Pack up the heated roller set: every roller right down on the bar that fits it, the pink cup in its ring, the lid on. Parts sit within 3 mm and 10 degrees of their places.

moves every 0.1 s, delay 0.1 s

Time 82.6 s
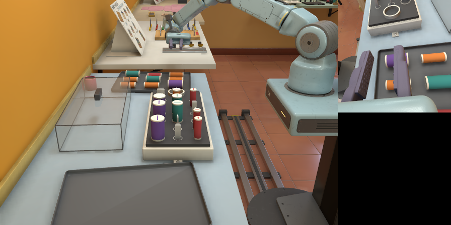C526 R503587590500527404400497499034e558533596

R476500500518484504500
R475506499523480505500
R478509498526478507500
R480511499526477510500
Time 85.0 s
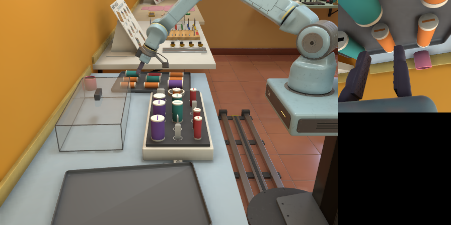C526 R467617590454589502496500400033e552520581

R498507501500500502500
R496514502500500504500
R495519502500500505500
R494517502500501505500
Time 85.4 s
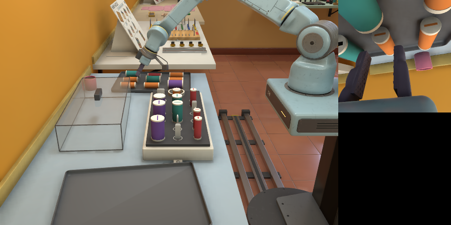C526 R466621590452588502496500400033e551522581

R496514502500501504500
R497510501500500503500
R499505501
R499502502500500501485
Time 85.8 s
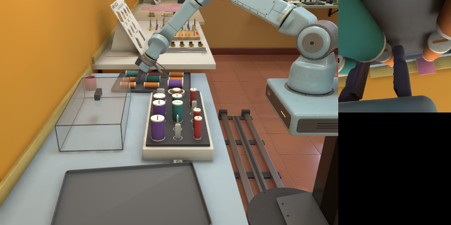C526 R464627591447585502496500400033e549527582

hold
hold
R500500500
hold
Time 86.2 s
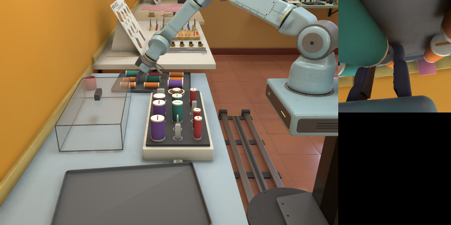C526 R464627591446584502496500400025e550528583

hold
R500499499
R502492497500500499490
R504483493500500498500
R510473482500500494500
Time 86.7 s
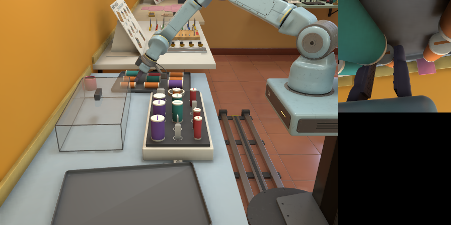C526 R464625590447585502496500400024e550524581

R516467470499499488500
R520468463499498480500e501468469
R521473462498498475500e494475462
R521476461498498473500e489482456
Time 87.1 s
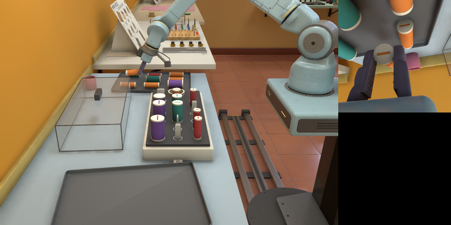C526 R471613580462592501497500400024e552513573

R522477461498498472500e487489456
R521478460498498472500e487496462
R521479460498499472500
R523480460498499472500
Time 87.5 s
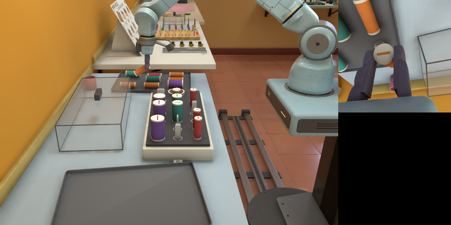C526 R482602561506600499499499400024e546508552

R523482460498498472500
R522482460499498472500
R522483459499499471500
R523485459499499471500
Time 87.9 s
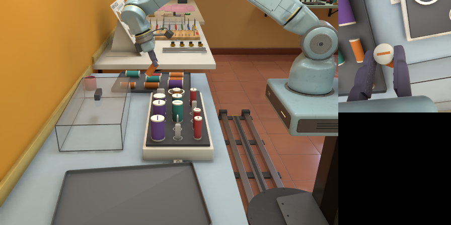C526 R490594546541591498500498400024e542511543

R523486459499499472500
R522487459499499474500
R523491456500499477500
R525497454500500482500
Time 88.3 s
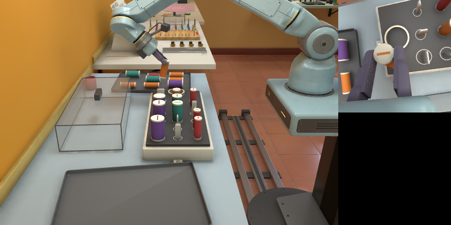C526 R501588529573568499500497400024e536518532

R519505465500500489500
R510512483
R503512495
hold
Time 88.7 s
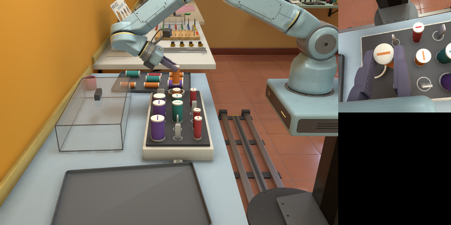C526 R509589515584554500501498400024e535520525

hold
R500503500501500500500
R500508500
R500515500501501500500
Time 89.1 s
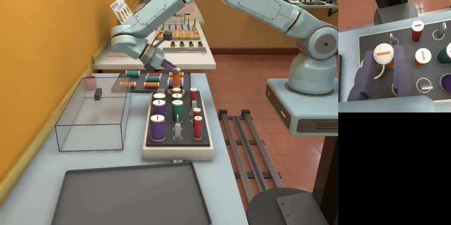C526 R509591514584554500500499400024e534521524

R500520500
R500522500
R500521500
R500516500
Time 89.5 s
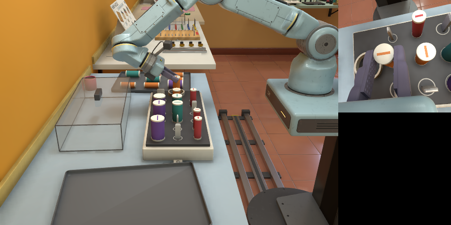C526 R509599514584554499500500400024e532526524

R500510500
R500505500
hold
hold
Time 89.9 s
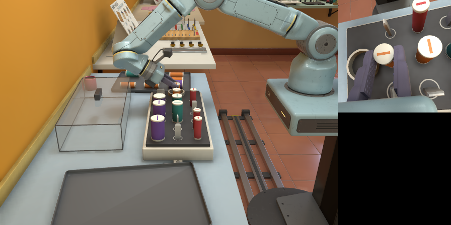C526 R509604515584554499500500400024e531529524

R500500500500500500510
R500500500500500500505
hold
hold
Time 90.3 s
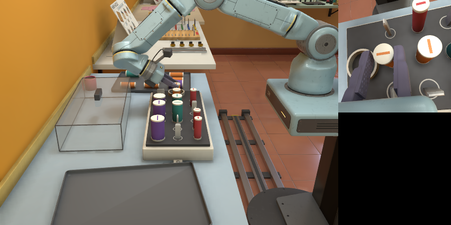C526 R509604514584554499500500400029e531529524

R500495500
R500486499
R499474504500500502500
R498462514500500505500
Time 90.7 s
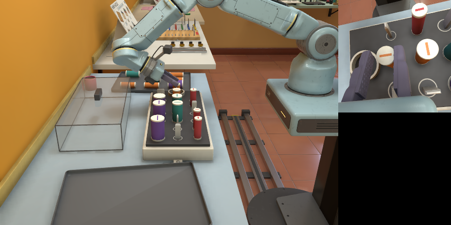C526 R509600514584554499500500400029e532527524

R496462530500500511500
R493474546501500519500
R491488556501500524500
R491500558501501526500
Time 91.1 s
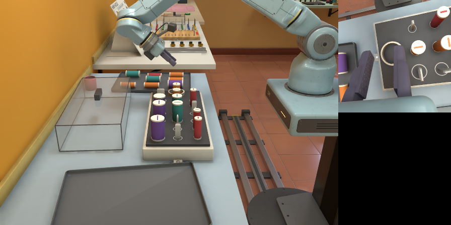C526 R506587530570571500500500400029e539512530

R491508556501501526500
R491513555501501527500
R491515554501501527500
R491518553501500526500e521487532
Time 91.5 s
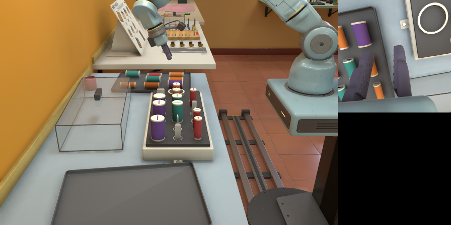C526 R502591554537593499498499400029e549501543

R491520553502500526500e520492534
R491522552502501527500e518496534
R491523551501501527500
R491526553502501527500
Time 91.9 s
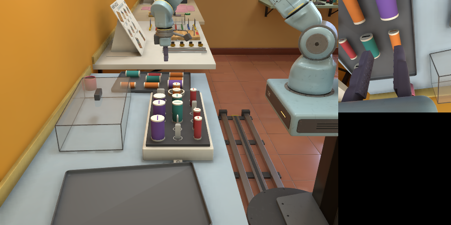C526 R498600576499600499498499400029e558497557

R491528553502501526500
R492529550501500521500
R493528545501500515500
R494523532501500509500
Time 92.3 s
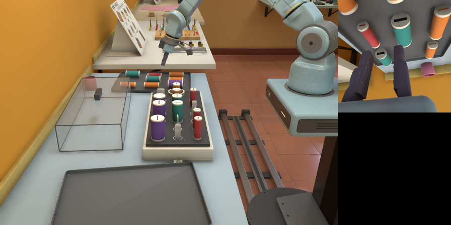C526 R494611599466594501497499400029e564503578

R496517518
R498509508
R500504502
hold
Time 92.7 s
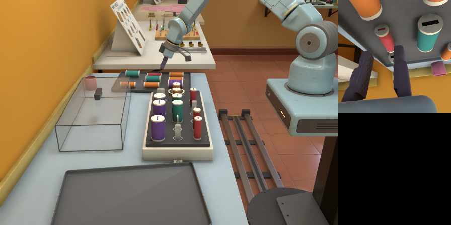C526 R492617606461592501497500400029e565511587

hold
hold
R499501500
R498507500500500502500
R496514501500500503500
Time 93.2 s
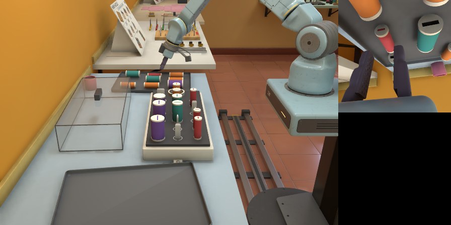C526 R492618606461592501497500400029e565511587

R496519503500501504500
R495520502500501505500
R497516502
R498509502500500502500
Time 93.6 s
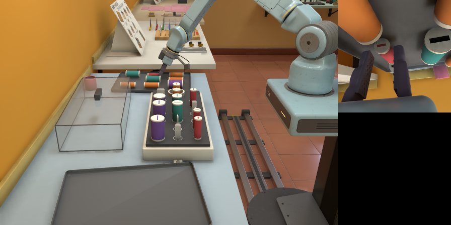C526 R490626606455589501496499400029e564517591

R498505501
R499502501500500501484
R500501501
hold
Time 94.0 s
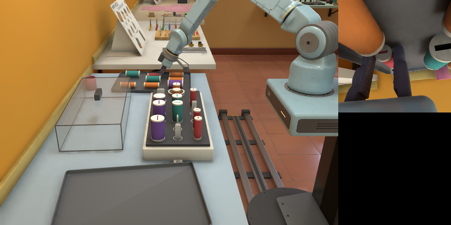C526 R489628607454589501496499400022e564520593

hold
hold
hold
R500499499500500500490
R501492497
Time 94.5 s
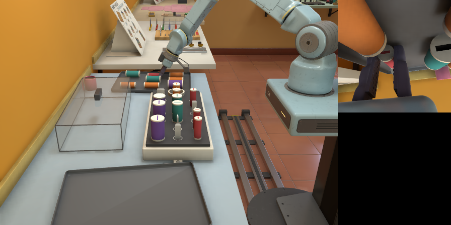C526 R490628607453588501496499400020e564520594

R502482492500501499500
R506473479500505494500
R510470465499510489500
R511470458497516483500e481463437
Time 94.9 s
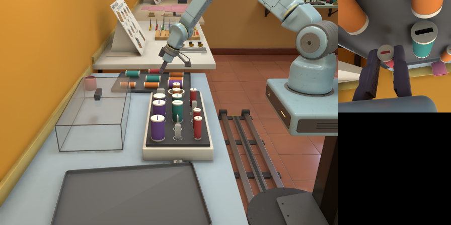C526 R492618599461592504488499401019e562508580

R512473458494521478500e480473437
R512477460492523476500
R512478458490523476500
R513479457488524477500
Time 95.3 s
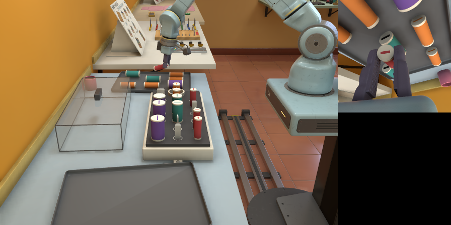C526 R498608583491600503460499408019e556500561

R513480456485524478500
R513480456483524480500
R513481455481525481500
R513482455479525483500
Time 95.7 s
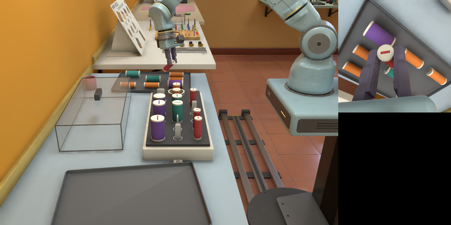C526 R504599564519596479429499429019e553499552

R513483454477525485500
R513483454475526487500
R514484454474526489500
R514485453474525491500
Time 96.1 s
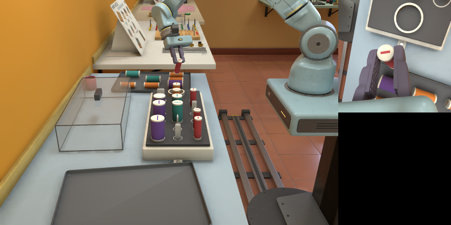C526 R510592544523577441408498462019e555498554

R514487453474524494500
R515491450478520497500
R515496451484515498500
R511505464491509499500
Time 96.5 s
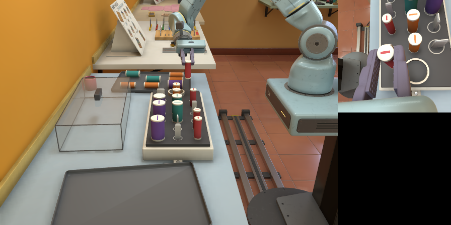C526 R517587523505551414400499494019e559495556

R506513482
R502511494
R501504498
hold
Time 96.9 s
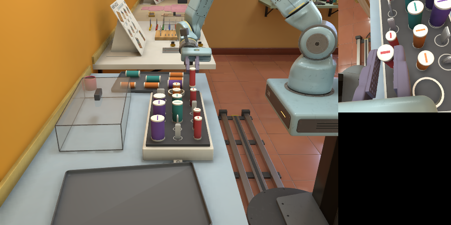C526 R519590516500547412400499499019e558495555

hold
R500504500
R500508500499501501500
R500515500
